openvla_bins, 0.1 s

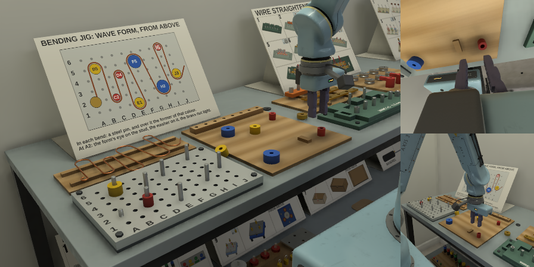R 255 -49 878, 7 93 36, 81 -26 53, 28. Camera 368, -6 -93 -37

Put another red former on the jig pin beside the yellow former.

130 132 132 128 128 128 98
